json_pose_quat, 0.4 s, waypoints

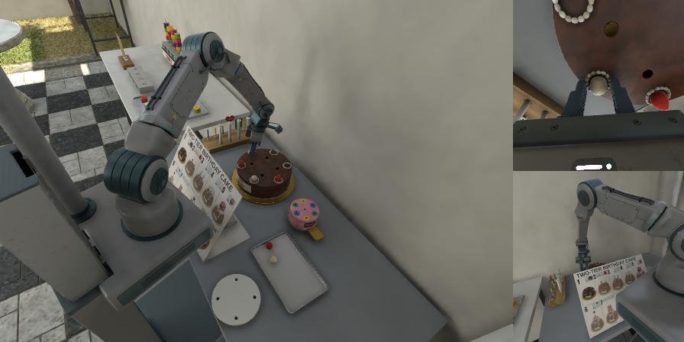R 598 125 111, -9 11 -99, -79 -62 0, 34. Base. Camera -86 -489 882, 54 46 -70, 69 -72 6
{"arm": {"position": [0.598, 0.125, 0.111], "rotation": [0.031, -0.897, 0.436, 0.064], "gripper": 0.034}, "base": [0.000, 0.000, 0.000]}

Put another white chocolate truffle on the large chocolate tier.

{"arm": {"position": [0.597, 0.124, 0.119], "rotation": [0.031, -0.897, 0.435, 0.064]}}
